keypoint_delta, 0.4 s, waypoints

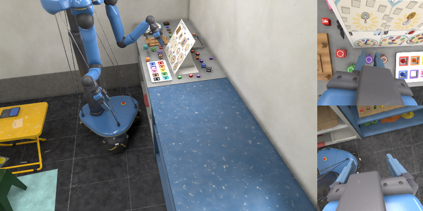R -388 1111 1385, 43 90 6, 14 0 -99, 94. L -10 1007 2043, 40 92 -2, -5 0 -100, 27. Base. Camera 1884, -3 63 77, 100 4 0

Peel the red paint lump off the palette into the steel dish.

R500500500 L498538344478508501478508501 B500500500
